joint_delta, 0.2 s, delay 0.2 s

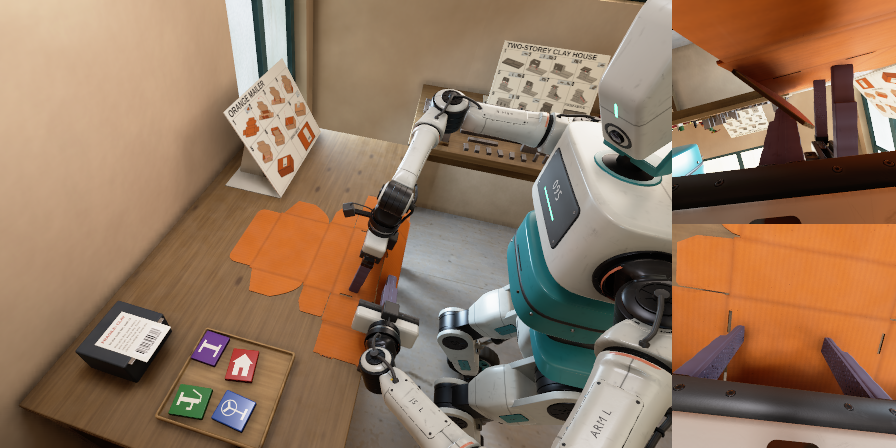R joints 93 5 -104 85 -97 75 -97, 481 31 817, 18 0 -98, -2 -100 0, 115. L joints 63 62 -96 103 -15 41 -117, 399 77 853, 2 -96 -27, 99 -1 11, 0. Torso joints 307. Base. Camera 432 607 1547, 15 -69 -71, -96 -26 6

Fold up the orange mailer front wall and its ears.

R491501494498498493497501 L489481502468502505491500 T499 B500500500
